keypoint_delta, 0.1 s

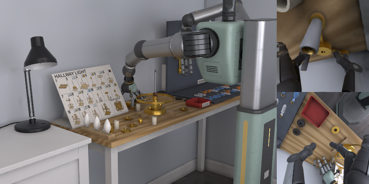R 275 416 2321, 0 100 0, 3 0 -100, 37, tips 0 -28 145, 23 103 129, 0 27 146, -23 102 129. L -60 596 2345, -2 88 47, -100 3 -9, 59, tips 0 39 145, 23 -100 132, 0 -37 147, -23 -98 133. Base. Camera 630, 0 23 97, 100 0 0

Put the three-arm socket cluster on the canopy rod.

R500500500500500495500500504t500500500i500500500m500499500r500500500 L500508500496501500505501501t500500500i500497497m500500500r500496497 B500500500
